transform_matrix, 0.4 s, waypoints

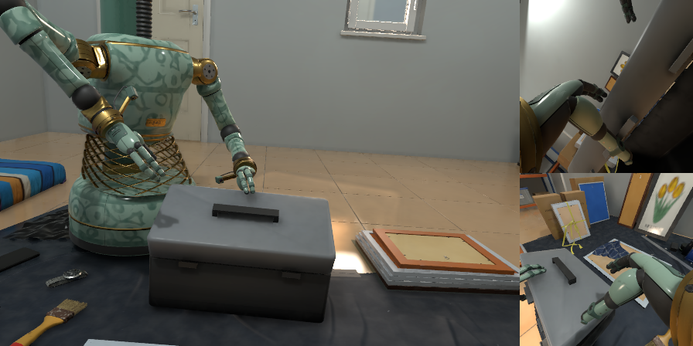R 378 -126 335, 13 69 -72, 93 -34 -16, 81, tips 13 -10 103, 18 89 104, 3 90 105. L 445 89 239, 68 -28 -68, -50 51 -71, 81, tips 8 21 98, 18 -85 105, 3 -85 106. Camera 1070 -480 520, -70 67 -25, 68 73 6
right matrix: 0.350 0.928 0.129 0.378 0.645 -0.338 0.685 -0.126 0.680 -0.156 -0.717 0.335; gripper: 0.081; thumb: 0.013 -0.010 0.103; index: 0.018 0.089 0.104; middle: 0.003 0.090 0.105
left matrix: -0.544 -0.495 0.677 0.445 -0.814 0.507 -0.283 0.089 -0.203 -0.705 -0.679 0.239; gripper: 0.081; thumb: 0.008 0.021 0.098; index: 0.018 -0.085 0.105; middle: 0.003 -0.085 0.106

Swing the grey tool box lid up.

right matrix: 0.349 0.928 0.130 0.379 0.645 -0.338 0.685 -0.126 0.680 -0.156 -0.717 0.335
left matrix: -0.532 -0.504 0.681 0.462 -0.822 0.500 -0.273 0.070 -0.203 -0.705 -0.680 0.282; thumb: 0.010 0.011 0.101; index: 0.017 -0.083 0.105; middle: 0.003 -0.082 0.105
